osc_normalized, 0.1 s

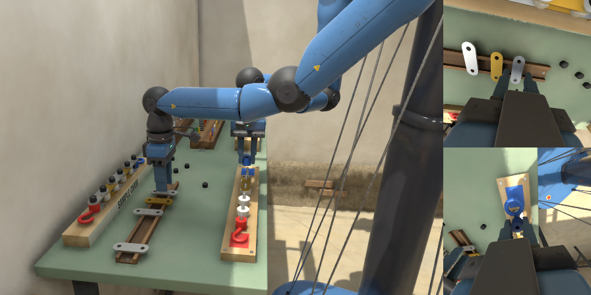R 350 -76 82, 0 0 -100, -98 21 0, 24. L 586 -18 45, -1 0 -100, -25 -97 0, 33. Base. Camera 522 777 452, -11 -93 -36, -99 11 1

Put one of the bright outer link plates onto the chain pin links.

[0.000, 0.000, 0.000, 0.000, 0.000, 0.000, 1.00, 0.002, -0.001, 0.000, -0.001, -0.002, 0.008, 0.30, 0.000, 0.000, 0.000]
